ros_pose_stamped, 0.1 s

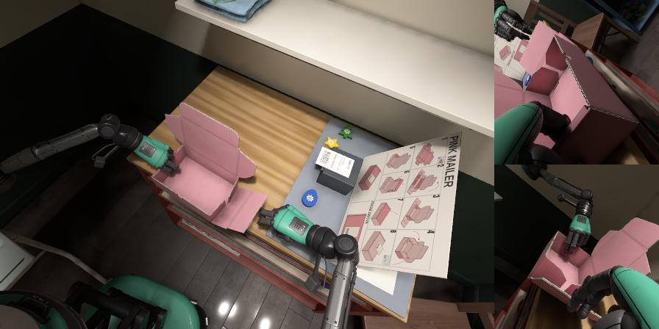R 474 -394 943, 12 40 -91, 25 88 42, 34, tips 15 22 125, 24 71 125, 6 71 125, -10 40 66, -21 39 60. L 573 -12 887, 33 -14 -93, 24 97 -5, 3, tips 13 -44 121, 23 -62 124, 5 -63 123, -10 -43 56, -22 -41 51. Base. Camera 250 -365 1640, 49 12 -87, 33 -94 6
right_pose: {position: {x: 0.4736, y: -0.3944, z: 0.9429}, orientation: {x: 0.134, y: 0.968, z: 0.210, w: 0.034}}
right_gripper: {position: 0.0342}
right_thumb: {thumb_x: 0.0152, thumb_y: 0.0220, thumb_z: 0.1248}
right_index: {index_x: 0.0239, index_y: 0.0710, index_z: 0.1253}
right_middle: {middle_x: 0.0064, middle_y: 0.0714, middle_z: 0.1255}
right_ring: {ring_x: -0.0097, ring_y: 0.0402, ring_z: 0.0659}
right_little: {little_x: -0.0214, little_y: 0.0386, little_z: 0.0598}
left_pose: {position: {x: 0.5726, y: -0.0115, z: 0.8865}, orientation: {x: 0.117, y: 0.976, z: -0.048, w: 0.176}}
left_gripper: {position: 0.0032}
left_thumb: {thumb_x: 0.0134, thumb_y: -0.0444, thumb_z: 0.1214}
left_index: {index_x: 0.0228, index_y: -0.0625, index_z: 0.1239}
left_middle: {middle_x: 0.0052, middle_y: -0.0627, middle_z: 0.1232}
left_ring: {ring_x: -0.0100, ring_y: -0.0429, ring_z: 0.0560}
left_little: {little_x: -0.0218, little_y: -0.0414, little_z: 0.0507}
base: {forward: 0.0000, left: 0.0000, turn_left: 0.000}

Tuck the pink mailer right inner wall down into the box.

right_pose: {position: {x: 0.4748, y: -0.3949, z: 0.9421}, orientation: {x: 0.135, y: 0.967, z: 0.212, w: 0.030}}
right_gripper: {position: 0.0338}
right_thumb: {thumb_x: 0.0152, thumb_y: 0.0221, thumb_z: 0.1248}
right_index: {index_x: 0.0241, index_y: 0.0707, index_z: 0.1254}
right_middle: {middle_x: 0.0063, middle_y: 0.0722, middle_z: 0.1253}
right_ring: {ring_x: -0.0098, ring_y: 0.0401, ring_z: 0.0655}
right_little: {little_x: -0.0212, little_y: 0.0386, little_z: 0.0596}
left_pose: {position: {x: 0.5726, y: -0.0115, z: 0.8770}, orientation: {x: 0.118, y: 0.977, z: -0.044, w: 0.171}}
left_gripper: {position: 0.0005}
left_thumb: {thumb_x: 0.0186, thumb_y: -0.0714, thumb_z: 0.1064}
left_index: {index_x: 0.0211, index_y: -0.0494, index_z: 0.1193}
left_middle: {middle_x: 0.0051, middle_y: -0.0496, middle_z: 0.1180}
left_ring: {ring_x: -0.0104, ring_y: -0.0423, ring_z: 0.0562}
left_little: {little_x: -0.0214, little_y: -0.0414, little_z: 0.0507}
base: {forward: 0.0000, left: -0.0001, turn_left: 0.000}
